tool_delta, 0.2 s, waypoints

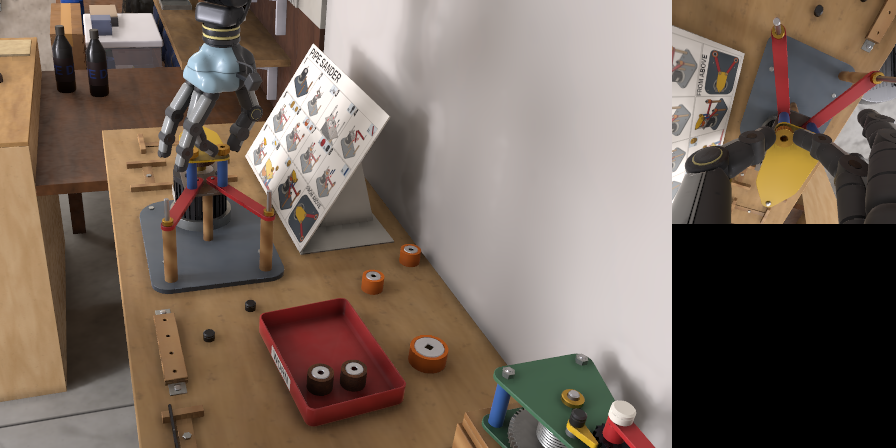R -157 525 1145, 1 100 0, -79 0 -61, 19, tips 0 -22 175, 30 95 177, 0 20 177, -30 94 176. Camera 1572, 4 51 86, 100 -7 0

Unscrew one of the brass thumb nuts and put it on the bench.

R499500502499499463485t500519492i500500500m500470487r500500500
